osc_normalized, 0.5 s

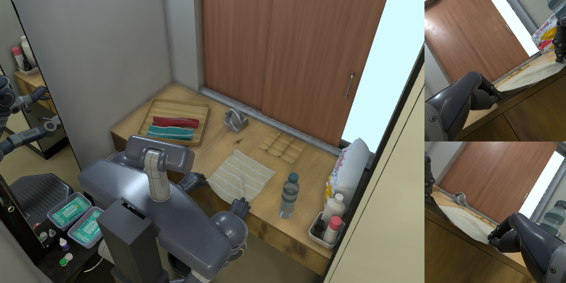R 436 -39 817, 74 19 -65, 65 6 76, 0, tips 15 43 125, 25 49 125, 5 52 126, -13 47 122, -28 49 110. L 436 161 819, 73 -21 -65, -64 9 -76, 0, tips 14 -49 123, 25 -45 124, 3 -51 127, -11 -46 120, -28 -49 109. Base. Camera -418 -543 2235, 55 42 -72, 60 -80 -1

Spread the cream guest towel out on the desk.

[-0.013, -0.001, -0.005, -0.002, -0.006, 0.002, 1.00, 0.000, 0.000, 0.000, 0.000, 0.000, 0.000, 0.000, 0.000, 0.000, 0.000, 0.000, 0.000, 0.000, 0.000, 0.000, -0.016, 0.003, -0.011, 0.000, 0.000, 0.000, 1.00, 0.000, 0.000, 0.000, 0.000, 0.000, 0.000, 0.000, 0.000, 0.000, 0.000, 0.000, 0.000, 0.000, 0.000, 0.000, 0.000, 0.000, 0.000]
